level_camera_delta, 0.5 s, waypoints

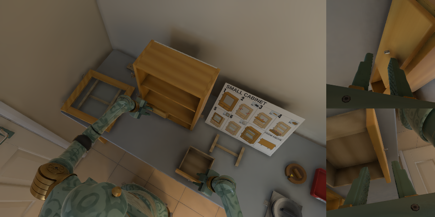R 167 1067 95, -41 88 23, -48 0 -88, 36. L -90 1101 486, 59 80 14, 44 -46 77, 26. Base. Camera 1181, -1 91 42, 100 1 0

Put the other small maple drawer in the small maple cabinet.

R478550509499500499500 L397476461528484497577 B500500500
